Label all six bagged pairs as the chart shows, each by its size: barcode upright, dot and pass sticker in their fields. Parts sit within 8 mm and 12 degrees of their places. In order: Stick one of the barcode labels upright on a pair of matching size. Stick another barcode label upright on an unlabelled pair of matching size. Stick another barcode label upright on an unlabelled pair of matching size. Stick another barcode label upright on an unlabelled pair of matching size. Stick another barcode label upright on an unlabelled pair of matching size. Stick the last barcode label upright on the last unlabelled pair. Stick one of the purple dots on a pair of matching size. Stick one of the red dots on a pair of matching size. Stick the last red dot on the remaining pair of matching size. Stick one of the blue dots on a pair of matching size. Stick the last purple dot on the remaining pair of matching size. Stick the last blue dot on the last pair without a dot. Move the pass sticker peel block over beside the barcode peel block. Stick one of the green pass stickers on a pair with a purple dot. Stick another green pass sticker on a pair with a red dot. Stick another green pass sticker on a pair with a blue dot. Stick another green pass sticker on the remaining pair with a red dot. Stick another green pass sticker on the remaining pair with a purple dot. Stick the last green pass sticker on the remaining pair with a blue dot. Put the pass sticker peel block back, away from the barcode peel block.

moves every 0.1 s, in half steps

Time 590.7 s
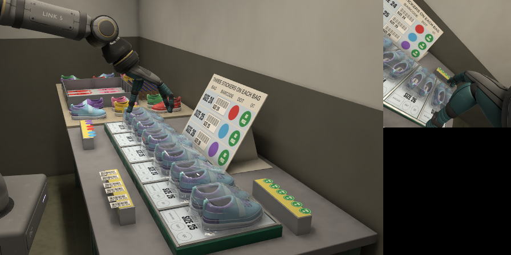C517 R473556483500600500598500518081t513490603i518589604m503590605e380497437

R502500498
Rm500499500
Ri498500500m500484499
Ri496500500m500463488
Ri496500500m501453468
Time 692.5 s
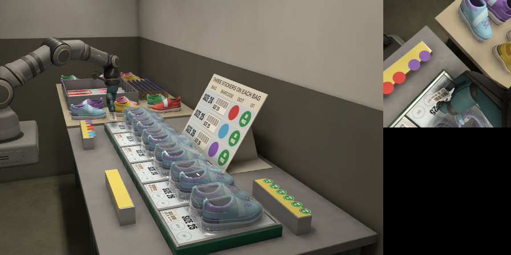C517 R414605654524564427481577561011t512523605i513556606m505536562e376535606

Ri500500499
hold
hold
hold
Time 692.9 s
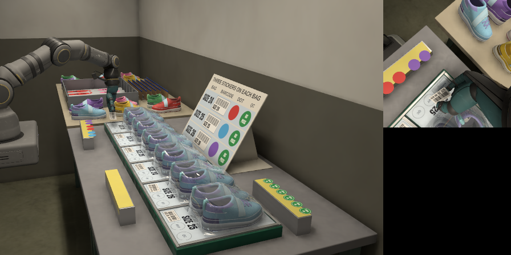C517 R414605654524564427481577561011t512523605i513556605m505536562e376535606

R496514501
R494528503500500502500
R494536503505500503500
R498532500513500504500
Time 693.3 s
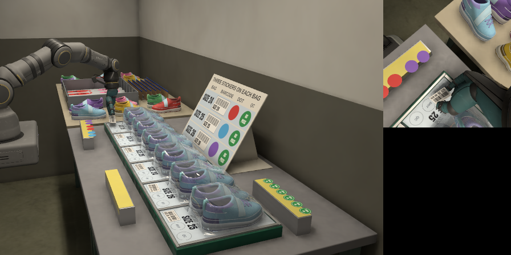C517 R413609655523565428480576562011t512523605i513556605m505536562e376537606

R500524498526500508500
R501518496538500512500i499500501
R503514493552500518500
R505512491560500521500
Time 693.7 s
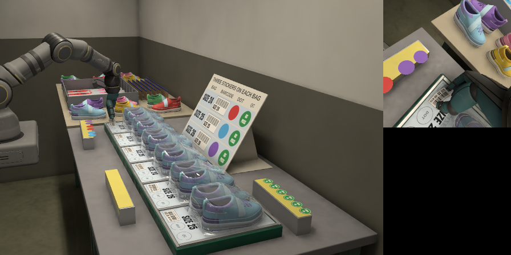C517 R413614655517582446475557578011t512523605i512557606m505536562e380531599

R504508487566500522500i500499500
R504508487569500523500
R504506487568500521500
R506506487566500522500i500499499
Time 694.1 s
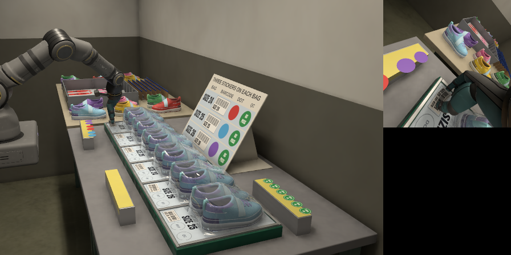C517 R413616654505598483469518594011t512523605i512556606m505536562e388527581

R506508489558500519500
R506510489547500515500
R503506493530500509500
Ri500501500
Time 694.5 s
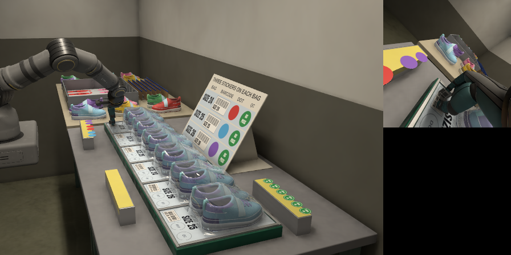C517 R414617653498600509469491595009t513524604i513555605m505536562e395533565

hold
Rt500498500
hold
R502506500t500501500i499507500
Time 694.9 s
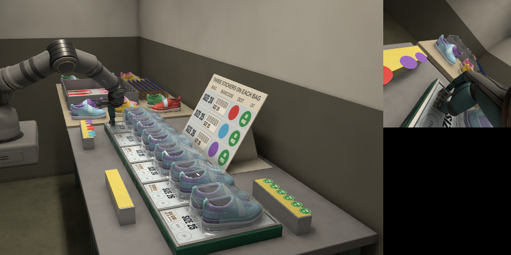C517 R414617654497600510469490595011t512523604i513556605m505536562e395534564

Rt500501500i498514500
Ri498515500
Ri497516500
Rt500499501i498513499
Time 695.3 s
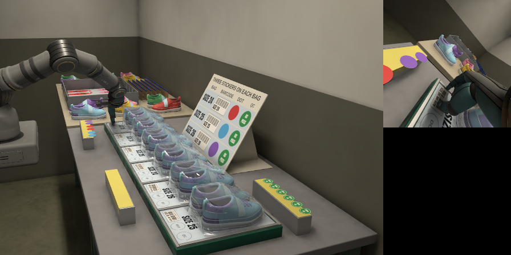C517 R414617654497600509469490595018t513524604i510574605m505536562e395534564

Ri500503499
Ri501497499
R500506500t500499500
Ri500498501
hold
hold
Ri500499500
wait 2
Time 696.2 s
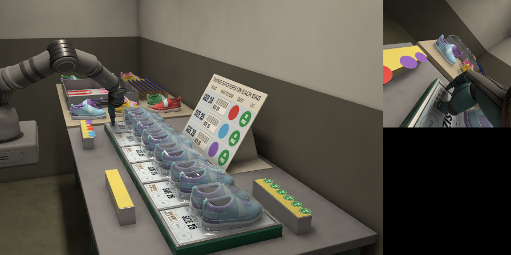C517 R414617654497599510469490595018t513524604i511572605m505536562e395534564

R499496504507500503500
R498488511511500504500
R497490517
R495498519i503501500
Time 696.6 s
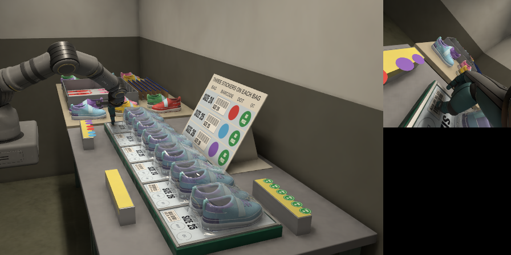C517 R413615655495599514469485594019t513523604i511572605m505536562e396536563

R496508513i505501500
R499512506i505501500
hold
R500504500i502500500
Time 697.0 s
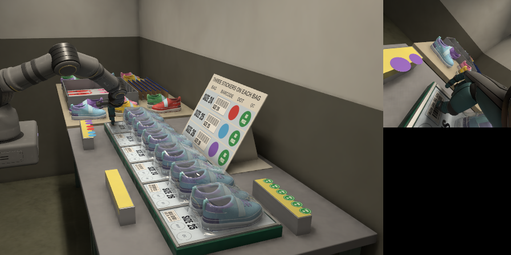C517 R413616657495599514469485594019t513523604i516573605m505536562e397537564

R497496505
R496490511
R493492517
R493498521
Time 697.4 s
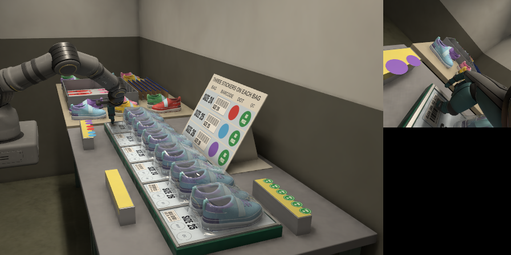C517 R412615659495599514469485594019t513523604i517573605m505536562e396536566

R495506517
R497510509
R500508502
R500504500
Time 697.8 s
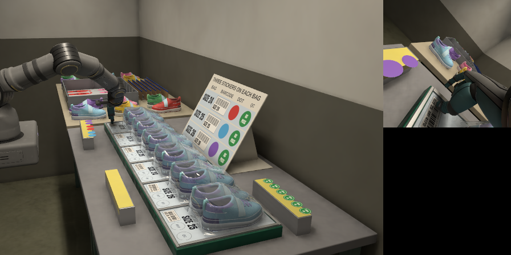C517 R412616661495599514469485594019t513523604i517573605m505536562e396537568

R500492500496500499500
R500480502491500497500
R500478502491500497500
hold
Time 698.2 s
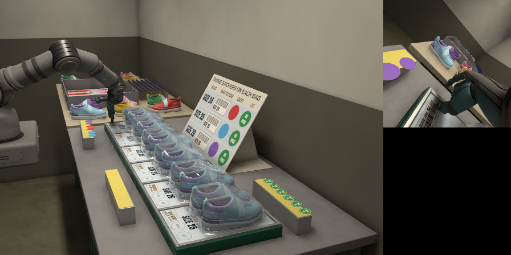C517 R412614661496599510469489595019t513523604i517573605m505536562e395534569

hold
hold
hold
R498492500489516496500t500503500i496493500
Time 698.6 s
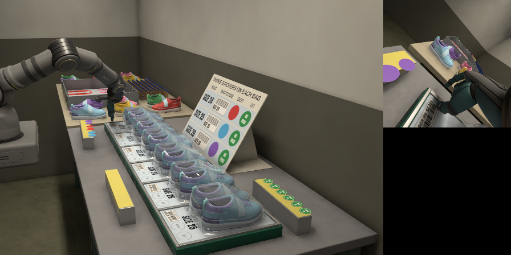C517 R412614661497600509470490595019t513523604i517573605m505536562e395534570

R496484501475532494500i496488500
R490476502462548492500i497488500
R488470502454558493500t500502500i499489500
R484464501447568498500t500502500i500488500
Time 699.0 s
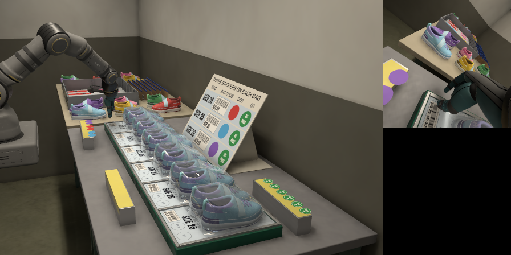C517 R410610661500599486498514599009t513526604i513558605m505536562e384522580

R480462499442574503500t500503500i500489500
R475466496441578512500t500503500i500494500
R472472492442578518500t500502499i500496499
R469484487443578525500t501511497i502488496m500500499
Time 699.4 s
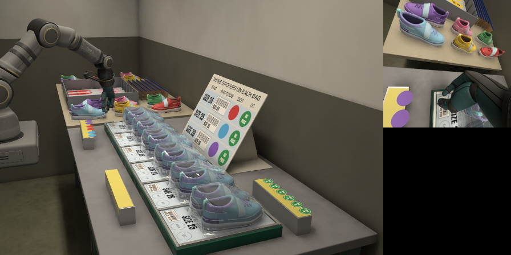C517 R405604659478588458538548579000t513530604i513549605m505536562e371518594

R467496483444578531500t500501500i500497500m501500500
R469508481450578539500t500506498i501493498m500500499
R472516480456576544500t499496501i499505501m500500501
R479522483465570544500
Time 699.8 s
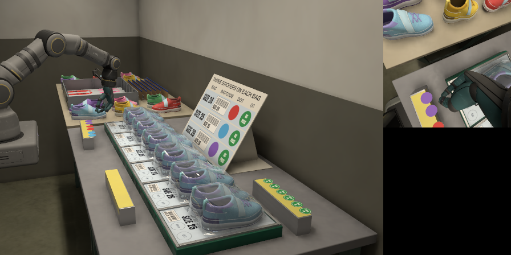C517 R398605656438564455552577538000t513532603i514546604m505536562e373528603

R488526486472560541500
R492524489481548535500
R496518490488536528500
R499510494495522517500
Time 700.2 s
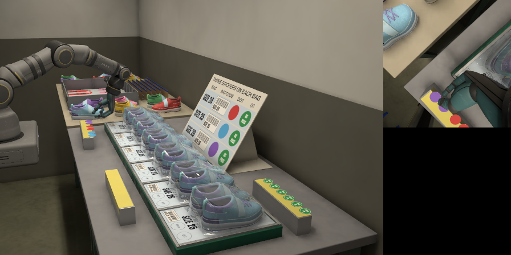C517 R396608655416545470542589515000t512530604i513549605m505536563e378537605

hold
hold
hold
R500512498500502500500
R497524496500502502500
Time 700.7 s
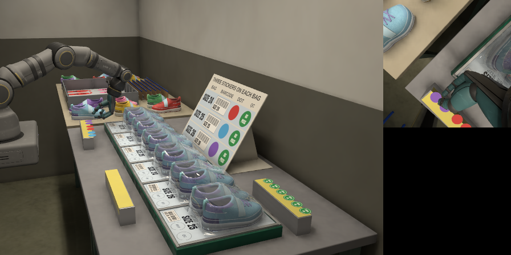C517 R396609655414543472541590513000t512530604i513549605m505536563e380539604

R493532495
R487528494
R485520492
R483510493
